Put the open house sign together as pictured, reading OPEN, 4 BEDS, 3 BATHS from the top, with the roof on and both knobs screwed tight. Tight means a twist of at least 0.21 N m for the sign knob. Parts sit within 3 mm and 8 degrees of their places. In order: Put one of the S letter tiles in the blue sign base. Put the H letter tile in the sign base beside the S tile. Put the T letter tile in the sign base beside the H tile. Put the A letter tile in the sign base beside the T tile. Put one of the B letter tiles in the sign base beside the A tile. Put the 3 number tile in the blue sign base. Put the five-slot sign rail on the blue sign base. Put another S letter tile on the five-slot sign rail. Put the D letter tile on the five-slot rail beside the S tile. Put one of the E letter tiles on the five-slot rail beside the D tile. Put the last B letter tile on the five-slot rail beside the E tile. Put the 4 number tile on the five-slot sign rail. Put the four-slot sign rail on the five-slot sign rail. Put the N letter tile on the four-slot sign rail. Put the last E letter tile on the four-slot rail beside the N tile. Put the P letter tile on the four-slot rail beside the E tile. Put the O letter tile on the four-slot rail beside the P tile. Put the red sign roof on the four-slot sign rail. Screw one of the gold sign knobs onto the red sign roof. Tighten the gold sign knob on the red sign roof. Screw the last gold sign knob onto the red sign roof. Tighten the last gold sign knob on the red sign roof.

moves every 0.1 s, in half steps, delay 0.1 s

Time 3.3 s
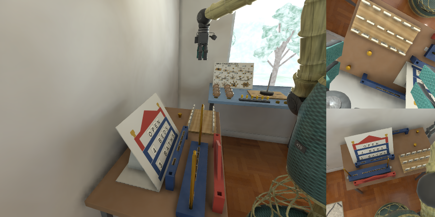C523 R558524507500600500487500401112e627450409

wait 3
Re497490499
Re496484500
Re496478500
R501502497e496478500
Re494474501
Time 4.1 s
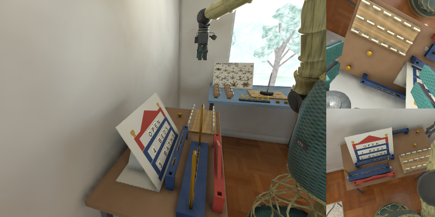C523 R558524507500600500487500401112e627447409

Re491472501
R500500500e489468502
Re490464503
Re490462503
Re490462503
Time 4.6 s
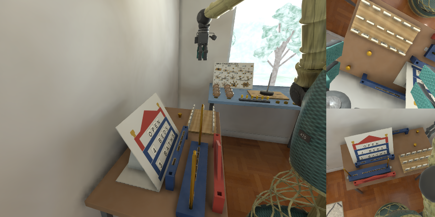C523 R558525507500600500487500401112e624439410

Re489462504
Re489462504
Re490462506
Re488464507
Re488464507
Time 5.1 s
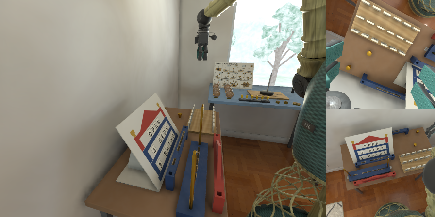C523 R558525507500600500487500401112e621428411

Re488464507
Re488464507
Re488464507
Re486466508
Re488470507
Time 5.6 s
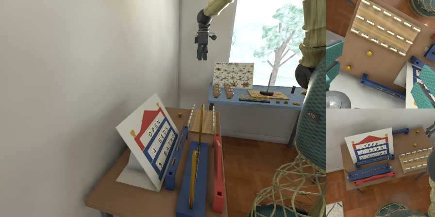C523 R558525507500600500487500401112e617417414

R500496500e491476505
R502496499e495482503
Re497486502
hold
Re498494501
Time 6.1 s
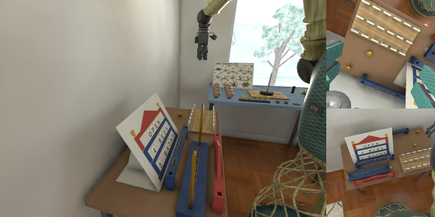C523 R558524507500600500487500401112e615413415

hold
hold
hold
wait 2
R502504496501500497500
R506512494501498495500e498500504
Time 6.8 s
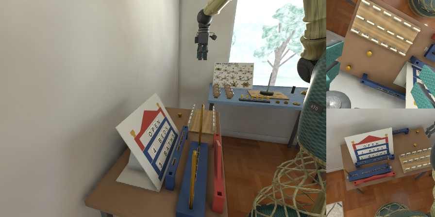C523 R558524507500600500487500401112e615412415

R509524492501496490500e497498511
R517534493502494487500e494502513
R522544489501490483500e489504513
R526552485504488479500e487504517
R528558481505486476500e486504520
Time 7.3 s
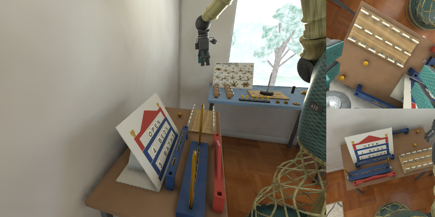C523 R563533504512599502493503400112e613412418

R532560479505484476500e485508523
R534566480505480474500e482508525
R533566478507476473500e480510528
R532566476507472473500e480510528
R530566475506468475500e481512530
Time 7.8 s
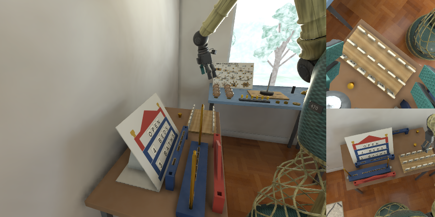C523 R571551499534593512513508401112e609414424

R526564473507464477500e481512530
R520562472507462480500e480512533
R515560470504462484500e480512533
R510560466502460487500e481512535
R505558462499458491500e483512534
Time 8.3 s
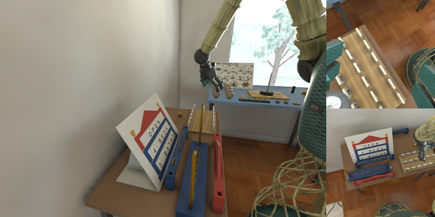C523 R577569491543585530547507412112e603418433

R500554456499456494500e484512533
R496552454495456496500e484514533
R492548451495460499500e486514531
R492546447493462500500e489512532
R491540445489462502500e490512529
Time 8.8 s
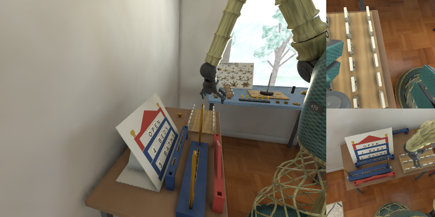C523 R576583479532584544578503437112e598422441

R493536446488466503500e491510528
R493530449489470504500e492508526
R495526452490474503500e494508525
R494522455490478503500e494508522
R496518463490482503500e497506518
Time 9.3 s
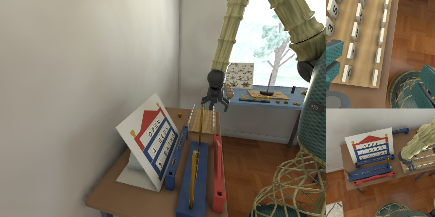C523 R574592465518588544593500463112e595425447

R499512470492486502500e499504514
R499506479494492501500e500502512
R500502488497496502500e501502506
Re500500504
R500500500
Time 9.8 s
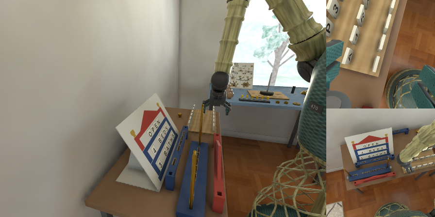C523 R573594459512591541596500472112e594426450

hold
hold
R500490500500500500494
R500478500500500500472
R502460503
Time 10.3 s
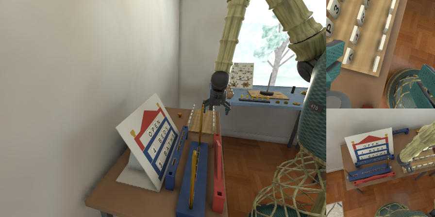C523 R573592459512591540596500471092e597424451

R502448508500500500472
R504454523
R506476538501500497471
R506506538501500497500e504506526
R504532526500500500478e474520506
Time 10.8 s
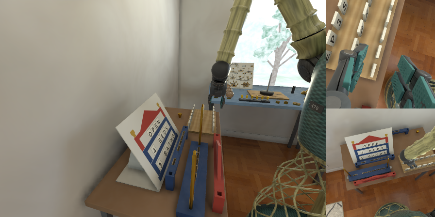C523 R574583465512591540596500471044e607419458

R501554497e444534475
R497564472
R494562462
R494556466
R498542480500500500500
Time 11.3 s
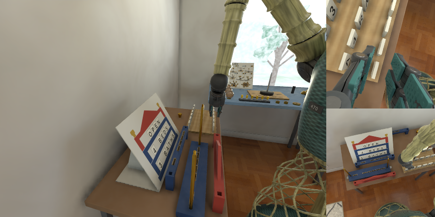C523 R573599462512591541596500471030e592428451

R500526493
R501512497
hold
hold
hold
R500506500
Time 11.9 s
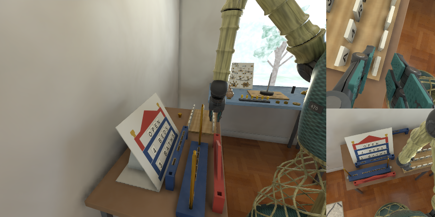C523 R573604460512591541596500471030e585433445

R500516500e484514500
R497532499
R497544499
R499548498
R500544496
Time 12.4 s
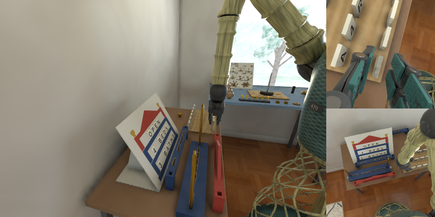C523 R573610460513591541596500471030e579439443

R501534497
R500522500
R500510500
hold
hold
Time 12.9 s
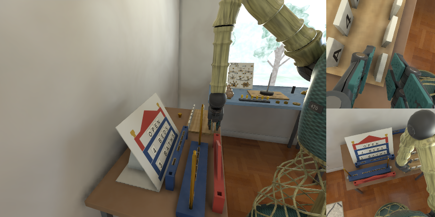C523 R573618460513591541596499471030e572446437

R500498500500500500470
hold
hold
hold
hold
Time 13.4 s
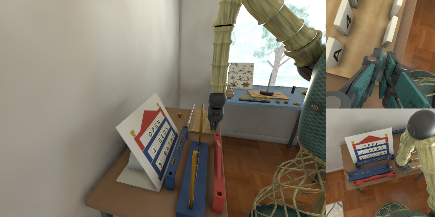C523 R573618460513591541596499471008e572446438

hold
hold
R500490500
R499478498
R501464497e531468526
R501452497e541458529
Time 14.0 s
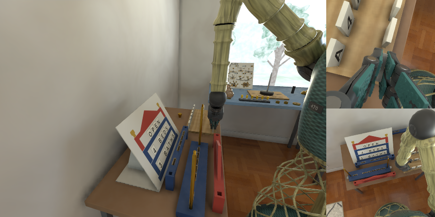C523 R573616459513591540596499471007e574444439

R499448482e544456523
R495450461e541460510
R491448438e539462500
R489444423e537462496
R488446414e534468491
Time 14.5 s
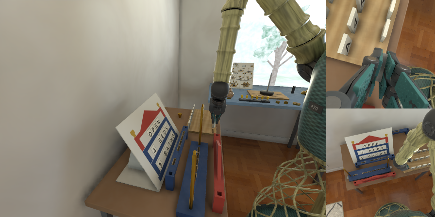C523 R572602451512591541596500472007e585433442

R486450410e528474488
R482460406e516484484
R473468404e505494476
R466474404e495504473
R457480407e486510473
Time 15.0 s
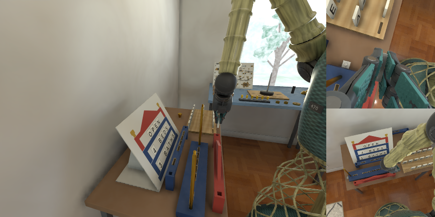C523 R566589424512590541596500472007e591427435

R442492418e473522474
R430508432e461534474
R419528453e449546477
R415546474e442556481
R429558491e444558484
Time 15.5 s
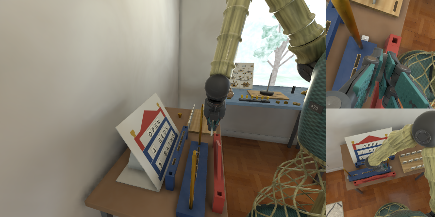C523 R551589407513590541596499471007e583433429

R449566500e450556483
R473564502e460548480
R491554501e472538480
R500540500e481526483
R501526502e488516488
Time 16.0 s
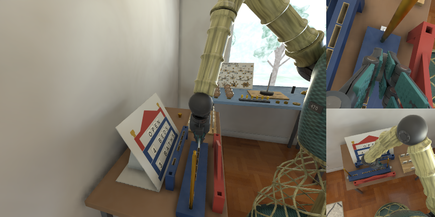C523 R539605406513590540596499471007e571447425

R501514502e492508495
Re497504499
R500500500
hold
hold
R502502503
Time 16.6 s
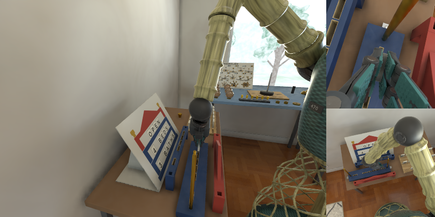C523 R539609406513591540596499471007e569450423

R503506510501500502500
R505508516
R507510519
R506510518499500503500
R504508514
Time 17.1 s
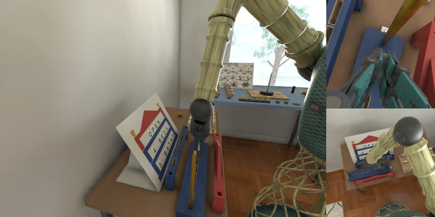C523 R540611410511591540596501471007e569450423

hold
hold
hold
R500502500
R500504500
R500508500
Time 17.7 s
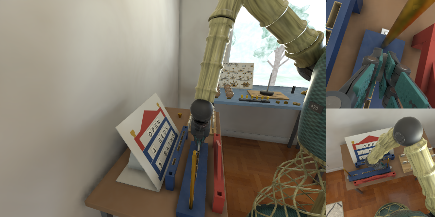C523 R540612411511591540596501471007e569450423

R500508500
R500510500
R500510500
R502510499
R500512500500500500500
